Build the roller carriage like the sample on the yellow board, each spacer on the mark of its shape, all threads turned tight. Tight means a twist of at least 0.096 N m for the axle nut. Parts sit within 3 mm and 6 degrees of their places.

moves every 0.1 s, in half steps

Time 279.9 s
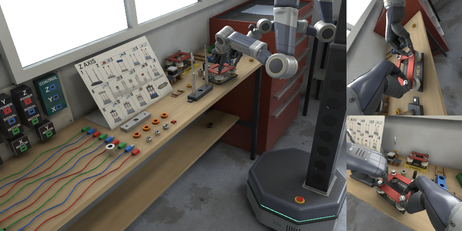C531 R563652629471585456417501555002t511535624i516559626m507544564r490541557l478541552e677621636 L543652612476597505477500403003t518466624i516441625m506456564r490459557l479460552e590615524

R502502496500528500500 L501500498500532500500
R502502496500528500500 L501500498501532498500m500499498r499499499l500499499e464492495
R501502498499530502500t512534484r499501499l500501499 L503500499500532500500
R502502496501530503500 L503500499500532500500t498469485r500498499l500499499
R502502496502526501500 L503500499500530500500
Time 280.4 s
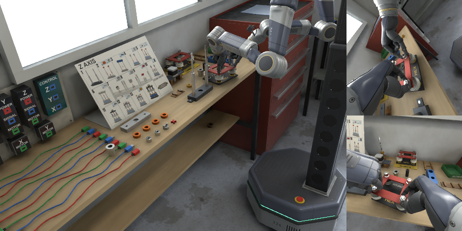C531 R563652629461585465434500575002t509535624i516560626m507545563r490543555l478542551e678620637 L543652612479597512449500414003t521465624i516441625m506455562r490458556l478459551e581613523

R501502498500516500500t515533484 L503500499500518500500
Lt495470486i506532483
hold
R502500501502502501500
hold
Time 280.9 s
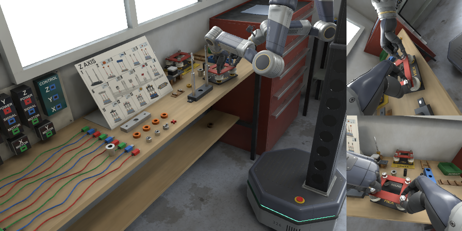C531 R563652629459585467437501578002t510535624i516560626m507545563r490543555l478542550e678621637 L542652612480597513445500416003t521465624i516440625m506455562r490457556l478458551e578612523

Rt516534484i506468483
R500500500 Lt493470486
hold
Rt513526490i504475489 Lt497478491i505526488
Rt505509498i501491497 Lt498492497i502509497
Rt500499500i500501500 Lt501501500i500499500
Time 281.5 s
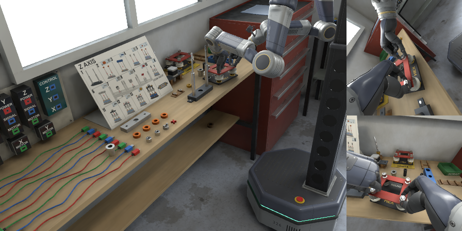C531 R563652629459585467438500578003t510534624i516560626m507545563r490543555l478542550e678621637 L543652612480597513445500416003t521466624i516440625m506455562r490457556l478458551e578612523

Rt500498500i500502500 Lt501502500i500498500
Rt501497500i500503500 Lt500503500i499497500
Rt501497500i500504500 Lt500503500i499497500
Rt503496500i499504500m500499505r500499504l501498504 Li500498500
Rt504497500i499502500m500499506l500499503
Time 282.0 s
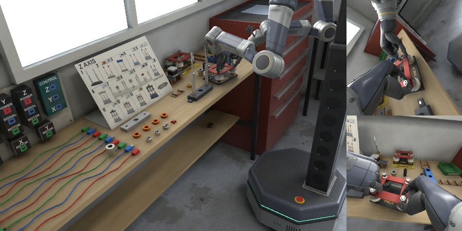C531 R562652629459585467438500578010t510530624i516565626m507545563r490542556l478541551e678621637 L543652612480597513445500416009t521470624i515436626m506455562r490457556l478458551e578612523

Rt504499500r500498507l501498506 Li500499500
Rr500499503l500499502
Rm500500502r500500502l500500502
Rt501500500m500500502r500500502l500500502 Li499499500
Rm500500502
Rm500500502r500500502 Li500499500
Rm500500502r500500502l501500502 Li500499500
Rm500500502r500500502
Rm500500502
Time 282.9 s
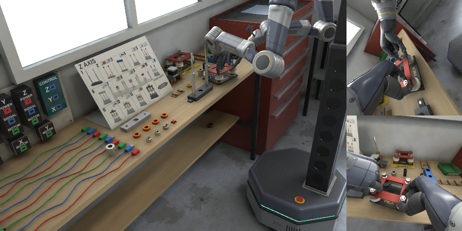C531 R562652629459585467438500578011t515529624i515566626m507544572r490541565l479540559e678621637 L543652612480597513445500416010t521470624i515435625m506455562r490457556l478458551e578612523

Rm500500502
hold
Rm499500501
R503498499
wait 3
R502500501500484500500 L502500501500486500500
R501500503500468500500 L503500504500466500500
R499500506500456500500 L504500504500446500500
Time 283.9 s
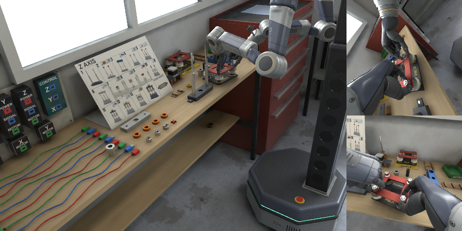C531 R563652629464585462429501570011t515529624i515565626m506543574r490541566l479540559e678620636 L543652612479597510456500410010t521470624i515435625m506455562r490457556l478458551e582614523

R499498506500450500500 L504500504500434500500
R499498502499466502500 L503500504500456500500
R500498500 L501500503500486500500t501498499
L500498500i500501500
hold
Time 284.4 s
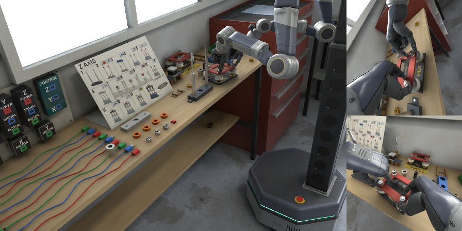C531 R562652630473585454414500551011t515529624i515565626m506543574r490541566l479540559e677621635 L543652612477597503486500401011t521471624i515435625m506455562r490457556l478458551e592616525

hold
hold
L504498500t499498500
hold
L503498499
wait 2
Rt500503500i500494499 Lt494501500i500504500m500502512r500503510l501503509
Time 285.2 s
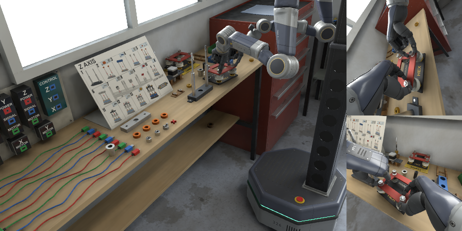C531 R562652629473585454414500551010t515529624i515565626m506543574r490541566l479540559e677621635 L543652612477597503486500401010t521471624i515436625m506455562r490457556l478459551e592616524

Rt500504500i500493499 Lt494502500i500505500
Rt500504500i500494500 Li501505500
Rt500504500i500499500 Li501506500r500500503
Rt501510497i502489496m500500499r500500499l500500499 Li501505500
Rt502522491i504478490m501500497r500500497l500500497 Li500504500
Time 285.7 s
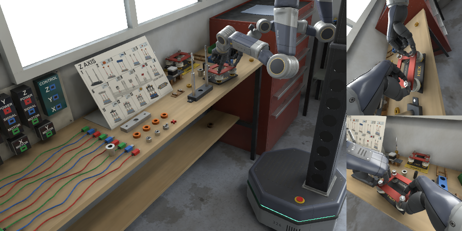C531 R562652630473585454414500551004t515532624i516560625m506544573r490541565l478540559e677621635 L543652613477597503486500401008t515472624i516442626m506457574r490460566l479461560e592616524

Rt504532485i506469484 L501500498t501493499i501508497m500500499r500500499l500499499
Rt504531486m500500497r500500497 Lt502480494i504519491m500500497r500500497l500499498
Rm500500497r500500497l501501498 Lt503470489i506530484l501500497
Rm500500497l501501498 Lt503470488i505531483m500500497r500500497l501500497
R501498498m500500497r500500497l501501498 Lt503469487i503532482m500500497r500500497
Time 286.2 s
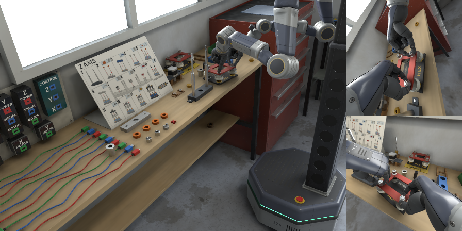C531 R562652630473585454414501551003t515533624i516559625m507544568r490541560l479541555e677621635 L543652613477597503486500401004t515469624i517444625m506457570r490460562l479461556e592616524

Li505531483m500500497r500500497l500500498
Rm500500497r500501497l500500498 Lm500500497r500500497l500500498
L501498498499508502500m500500497r500500497l500500498
L501498498499518502500
Rm500501497r500501498l500501498 L501498498502524501500m500500497r500499498l500499498
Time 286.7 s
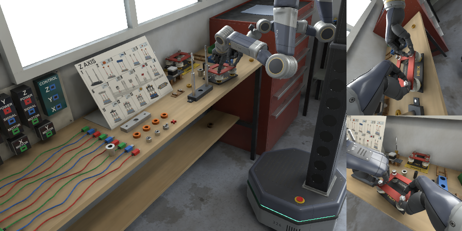C531 R562652629473585454414500551003t515533624i516559625m507544565r490541557l478541553e677621635 L543652613477597505477500403004t516469624i516444625m506457566r491460559l479461553e591616525

L502500496500528500500
L502500496500528500500
L502500496500528500500m500499498r499499499l500499499
L502500496500528500500
L502500496500528500500t500471488r499499499l500499499
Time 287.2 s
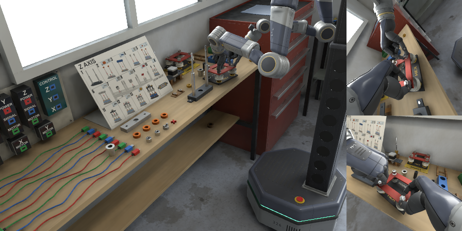C531 R562652629473585454414500551003t515533624i516559625m507545563r490542556l478542551e677621635 L543652612479597512452500412004t519468623i516443626m506456563r490459557l478459552e584614525

L502500496500528500500
L502500496500526500500
L504500497500516500500t496473488m500499500r500498499
hold
hold
Lt494473488i507533482
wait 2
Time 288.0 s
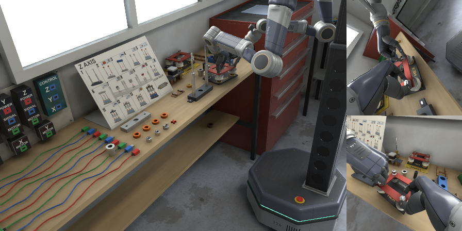C531 R562652629473585454414500551003t515533624i516559625m507545563r490542556l478542551e677621635 L543652612480597515440500420003t521467623i516442626m507455563r490457556l478458551e577612524

Rt502516495i503484494 Lt496486495i504518493
Rt501500500i500499500 Lt501500500i500501500
Rt500499500i500501500 Lt500501500i499499500
Rt500498500i499503500 Lt499503500i498498499
Rt500498500 Lt499503500i499497499
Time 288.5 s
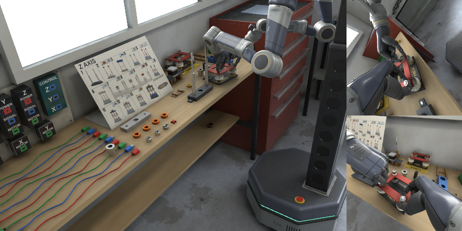C531 R562652629473585454414500551008t515530624i516562625m507545563r490542556l478542551e677621635 L543652612481597515440500420008t522469623i515439626m507455563r490457556l478458551e577612524

Lt500503500
Lt500501500i500498500
Rt500499500i500501500m500499504r500500503l501498502 Lt499499500i500497500m500501502r500501501l500501501
Ri499502500r500499504l501497503 Lt497499501m500500502r500501502l501502503
Rm500499508r500498508l500498505 Lt495500501m500501504r500502506l501502505
Rm500500505 Lm500501507r500501504
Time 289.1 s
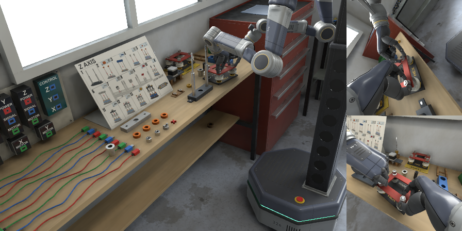C531 R562652629473585454414500551010t515529624i515564625m507544567r490541560l479539554e677621635 L543652612481597515440500420011t519471624i515435625m507455565r490458559l479460554e577612524

Rl500500503 Lt497500500r500503504
Rm500500502r500500502 Li500501500m500500505r500502503l500500502
Rm499500502r500500502l501500502 Lt499500500r500501503
Lm500500502l500500502
R502490501t500495500i500505500m500500502l500500502 L502490501t499506500i500495500
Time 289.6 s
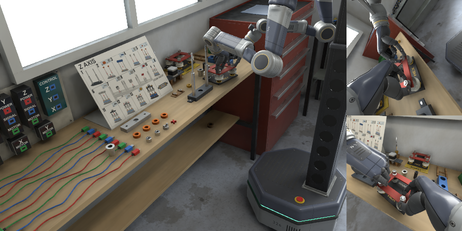C531 R562652629473585454414500551010t515529624i515565625m506543572r490540566l479539558e677621635 L543652612481597515440500420011t516471624i515435626m507456572r490461564l478461558e577612524

R502474501m500500502 L502474501m500500502r500499502l500500502
R501466503500492500500m500500502l500500501 L502470501498494499500t499504500
R496474507500480500500 L502478501499480497500
R488482514502470501500 L503486504498468495500
R481486520500460500500 L504490506496460494500
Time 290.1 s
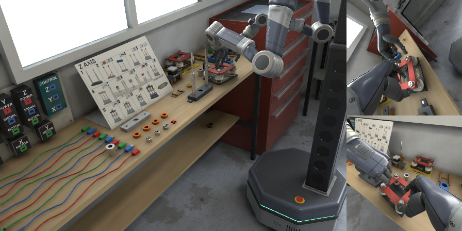C531 R561646631480585451408500539017t515524624i515569625m506543574r490540566l479539559e671622635 L543646612481598511451500413018t515476624i515430626m507456574r490460566l478461559e578613524

R478490522500454500500 L502492510495456493500
R474494525500454500500 L503494513496454491500
R474498525500454500500e408492510 L503494513498454490500
R477500524502452501500 L503494513499456488500
R477502520502452501500 L501496512499456488500
